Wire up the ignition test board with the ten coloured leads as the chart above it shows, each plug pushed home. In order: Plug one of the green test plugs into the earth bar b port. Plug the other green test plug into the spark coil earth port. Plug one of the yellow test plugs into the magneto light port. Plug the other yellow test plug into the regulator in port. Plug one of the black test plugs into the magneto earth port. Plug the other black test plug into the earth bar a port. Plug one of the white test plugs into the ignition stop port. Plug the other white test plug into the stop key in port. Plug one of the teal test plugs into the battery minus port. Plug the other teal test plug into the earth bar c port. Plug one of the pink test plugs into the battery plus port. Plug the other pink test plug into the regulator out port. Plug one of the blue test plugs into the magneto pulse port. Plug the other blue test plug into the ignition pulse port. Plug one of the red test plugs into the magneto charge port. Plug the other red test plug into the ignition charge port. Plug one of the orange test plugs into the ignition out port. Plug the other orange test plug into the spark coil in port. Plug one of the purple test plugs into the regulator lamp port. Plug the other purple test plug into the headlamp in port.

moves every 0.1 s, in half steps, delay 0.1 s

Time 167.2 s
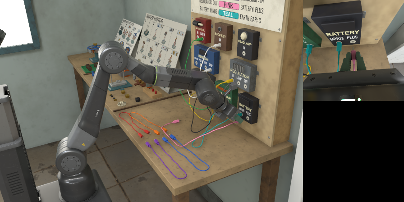C525 R585659539564571530542500409013e463578521

R507498504
R510498506498498501500
R510498506
R508498506
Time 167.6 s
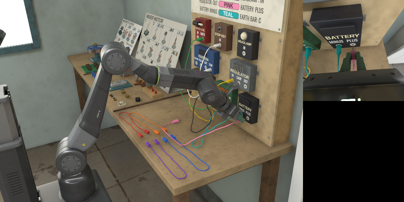C525 R588659539564571530543500409013e465579521

R507498504
R507498504
R510500506
R510500506
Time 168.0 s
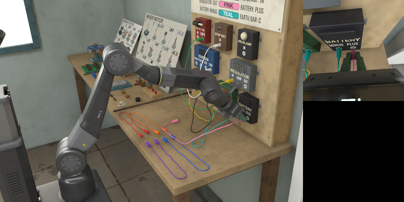C525 R590659540563571530543500410013e467580522

R512500507
R512500507501500498500
R515500509
R517500510
